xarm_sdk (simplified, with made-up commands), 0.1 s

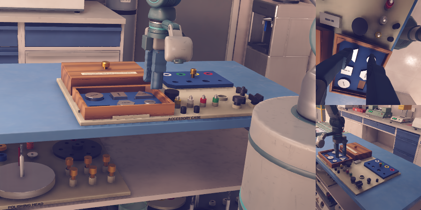R 347 385 81, 0 1 -100, -91 -41 0, 41. Base. Camera -906 343 455, 94 2 -33, 5 -100 8
arm.set_servo_cartesian([347.3, 385.3, 80.6, 180.0, 0.4, -65.9])
arm.set_gripper_position(389)
base.move(0.0, 0.0, 0.0)

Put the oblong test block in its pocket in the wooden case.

arm.set_servo_cartesian([397.3, 377.4, 87.1, 180.2, 0.3, -65.6])
base.move(0.0, 0.1, 0.0)
